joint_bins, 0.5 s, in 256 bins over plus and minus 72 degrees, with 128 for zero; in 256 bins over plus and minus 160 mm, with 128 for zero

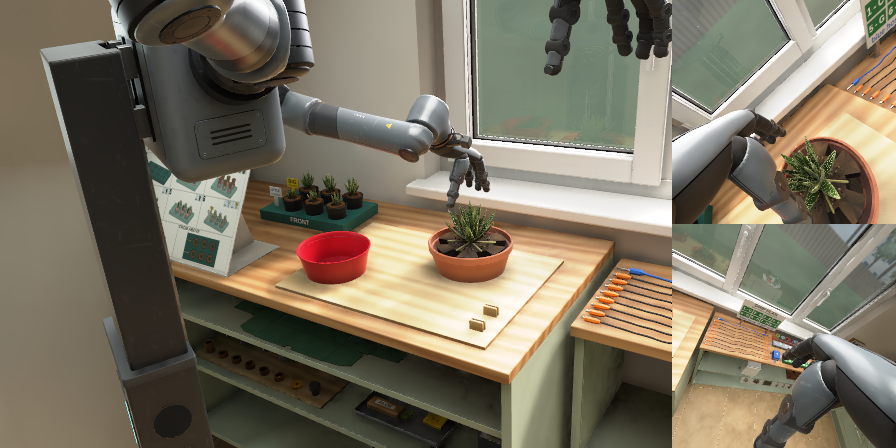R joints 86 146 -71 136 113 -60 12, 383 -449 1379, 0 0 -100, 100 0 0, 96, tips 17 -13 122, 29 106 123, 6 107 125, -18 107 121. L joints 38 36 -62 90 14 -73 85, 619 124 989, -1 -1 -100, -94 -33 1, 96, tips 17 13 122, 29 -105 124, 6 -107 125, -18 -107 121. Torso joints 861. Base. Camera -189 -998 1520, 37 84 -39, 89 -44 -10

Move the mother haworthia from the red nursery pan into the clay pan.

128 128 128 128 128 128 128 255 128 128 128 128 128 128 128 128 128 128 128 128 129 130 132 157 130 100 132 255 128 128 128 128 128 128 128 128 128 128 128 128 128 128 128 128
